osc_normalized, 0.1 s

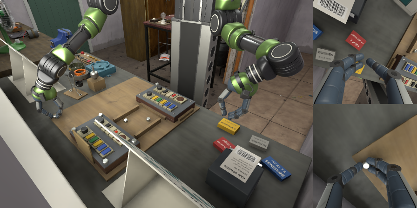R 663 -289 28, 0 0 -100, -79 61 1, 8, tips 0 -13 145, 12 12 146, -12 13 147. L 371 376 129, 18 -16 -97, 19 -96 20, 5, tips 0 12 146, 12 -10 147, -12 -10 147. Base. Camera 941 479 558, -66 -48 -59, -57 82 -3

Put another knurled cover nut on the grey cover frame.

[-0.020, 0.015, 0.110, -0.003, -0.004, 0.007, 1.00, 0.000, 0.000, 0.000, 0.000, 0.000, 0.000, 0.000, 0.000, 0.000, 0.000, 0.000, 0.000, 0.000, 0.000, 0.000, 0.92, 0.000, 0.000, 0.000, 0.000, 0.000, 0.000, 0.000, 0.000, 0.000, 0.000, 0.000, 0.000]
